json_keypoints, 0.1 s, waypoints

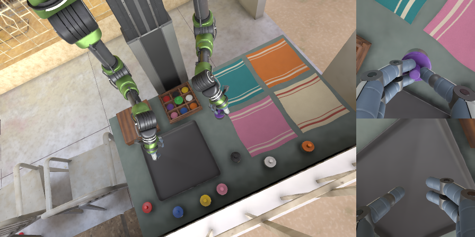R 420 -217 111, -1 0 -100, -87 50 1, 31, tips 0 -25 145, 12 24 146, -12 23 146. L 385 135 127, 0 0 -100, 88 48 0, 4, tips 0 13 145, 12 -9 146, -12 -7 146. Base. Camera 771 -46 1081, -43 -2 -90, 40 90 -20
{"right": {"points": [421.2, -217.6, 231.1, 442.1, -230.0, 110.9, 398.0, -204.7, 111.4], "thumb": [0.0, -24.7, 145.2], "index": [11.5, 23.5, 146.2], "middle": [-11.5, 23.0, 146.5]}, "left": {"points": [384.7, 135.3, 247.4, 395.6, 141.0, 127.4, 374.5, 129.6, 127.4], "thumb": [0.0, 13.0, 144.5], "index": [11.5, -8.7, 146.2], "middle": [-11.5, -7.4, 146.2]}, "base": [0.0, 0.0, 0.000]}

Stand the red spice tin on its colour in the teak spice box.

{"right": {"points": [485.2, -270.6, 229.8, 505.0, -286.6, 109.8, 465.0, -254.7, 109.8], "thumb": [0.0, -25.0, 145.2], "index": [11.5, 24.4, 146.2], "middle": [-11.5, 24.2, 146.1]}, "left": {"points": [346.4, 95.3, 247.8, 356.0, 98.6, 127.8, 337.2, 92.0, 127.8], "thumb": [0.0, 2.1, 140.4], "index": [11.5, 0.8, 142.4], "middle": [-11.5, 2.3, 141.5]}, "base": [-0.4, -0.3, 0.000]}
